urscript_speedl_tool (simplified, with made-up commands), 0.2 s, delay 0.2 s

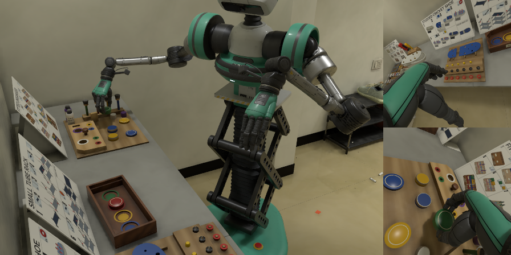R -426 745 1640, -1 100 1, -34 0 -94, 47, tips 15 16 124, 24 77 125, 6 78 125, -9 41 57, -21 40 52. L 178 530 954, 0 100 0, 56 0 83, 96, tips 15 12 123, 21 -106 124, 4 -106 125, -13 -107 122, -28 -104 102. Base. Camera 844, 0 46 89, 100 1 0

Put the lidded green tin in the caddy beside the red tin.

right: speedl(in_tool([0.166, 0.166, -0.003, 0.00, 0.00, 0.00]), a=5)
right: rq_move(168)
right: set_thumb([0.000, 0.000, 0.000])
right: set_index([0.000, 0.000, 0.000])
right: set_middle([0.000, 0.000, 0.000])
right: set_ring([0.002, 0.008, -0.004])
right: set_little([0.000, 0.000, 0.000])
left: speedl(in_tool([0.000, 0.000, 0.000, 0.00, 0.00, 0.00]), a=5)
left: rq_move(0)
left: set_thumb([0.000, 0.000, 0.000])
left: set_index([0.000, 0.000, 0.000])
left: set_middle([0.000, 0.000, 0.000])
left: set_ring([0.000, 0.000, 0.000])
left: set_little([0.000, 0.000, 0.000])
set_base([0.000, 0.000, 0.00])
